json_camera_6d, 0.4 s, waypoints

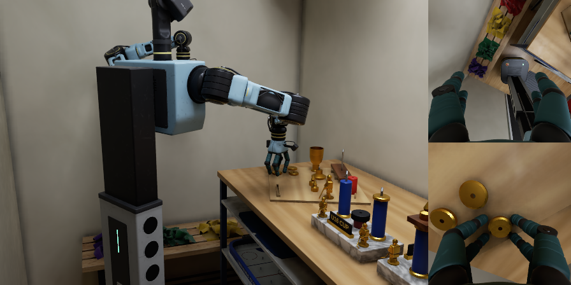R 263 117 1687, 1 97 24, -66 18 -73, 36, tips 19 -26 131, 19 26 131, -19 26 131, -19 -26 131. L -132 -228 1771, 1 97 23, 73 15 -67, 112, tips 19 66 131, 19 -66 131, -19 -66 131, -19 66 131. Base. Camera 534, -1 -97 -23
{"right": {"position": [0.263, 0.117, 1.687], "rotation": [0.749, 0.152, -0.645, -0.663, 0.183, -0.726], "gripper": 0.036, "thumb": [0.019, -0.026, 0.131], "index": [0.019, 0.026, 0.131], "middle": [-0.019, 0.026, 0.131], "ring": [-0.019, -0.026, 0.131]}, "left": {"position": [-0.132, -0.228, 1.771], "rotation": [0.683, -0.173, 0.709, 0.730, 0.155, -0.665], "gripper": 0.112, "thumb": [0.019, 0.066, 0.131], "index": [0.019, -0.066, 0.131], "middle": [-0.019, -0.066, 0.131], "ring": [-0.019, 0.066, 0.131]}, "base": [0.000, 0.000, 0.000]}

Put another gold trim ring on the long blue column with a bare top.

{"right": {"position": [0.263, 0.117, 1.687], "rotation": [0.743, 0.149, -0.653, -0.669, 0.177, -0.722], "gripper": 0.025, "thumb": [0.019, -0.020, 0.131], "index": [0.019, 0.021, 0.131], "middle": [-0.019, 0.021, 0.131], "ring": [-0.019, -0.021, 0.131]}, "left": {"position": [-0.132, -0.228, 1.772], "rotation": [0.683, -0.173, 0.709, 0.730, 0.155, -0.665], "gripper": 0.112, "thumb": [0.019, 0.066, 0.131], "index": [0.019, -0.066, 0.131], "middle": [-0.019, -0.066, 0.131], "ring": [-0.019, 0.066, 0.131]}, "base": [0.000, 0.000, 0.001]}
